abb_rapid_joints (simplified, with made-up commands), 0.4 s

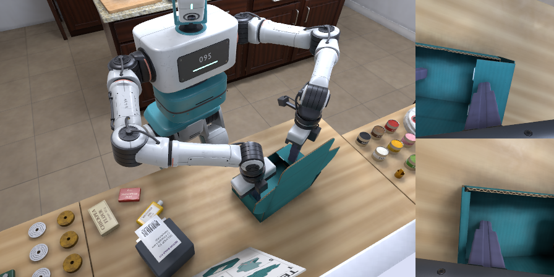R joints 91 25 -99 83 -82 71 -121, 519 -62 15, 2 21 -98, 5 98 21, 0. L joints 99 23 -95 83 -81 90 -103, 507 98 93, 0 0 -100, -30 95 0, 0. Torso joints 341. Base. Camera 802 -448 826, -54 37 -75, 58 82 -1
T_ROB_R: MoveAbsJ [91.1,25.4,-98.6,83.0,-82.1,71.3,-121.0], v10, fine, tool0;
T_ROB_R: g_MoveTo 0.0;
T_ROB_L: MoveAbsJ [99.1,23.2,-94.9,83.0,-81.5,89.9,-103.2], v10, fine, tool0;
T_ROB_L: g_MoveTo 0.0;
Set_torso [340.8];
Set_base [0.0,0.0,0.0];

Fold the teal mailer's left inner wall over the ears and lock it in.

T_ROB_R: MoveAbsJ [90.0,24.9,-99.2,82.2,-82.4,70.8,-121.3], v20, fine, tool0;
T_ROB_L: MoveAbsJ [96.2,19.2,-95.3,78.9,-83.6,88.3,-117.0], v80, fine, tool0;
Set_base [0.0,-0.1,0.0];
